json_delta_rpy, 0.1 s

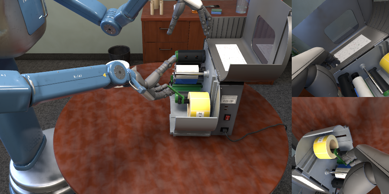R 774 -203 294, 78 62 11, 0 17 -99, 136, tips 21 -17 175, 30 151 176, 6 151 177, -18 152 172, -40 149 145. L 849 35 386, 0 0 -100, -100 0 0, 136, tips 21 15 175, 30 -148 177, 6 -149 178, -18 -150 173, -40 -147 146. Camera 736 -1043 822, -7 80 -60, 100 6 -3

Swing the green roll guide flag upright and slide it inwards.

{"right": {"position": {"x": 8.5, "y": -0.4, "z": 4.7}}}
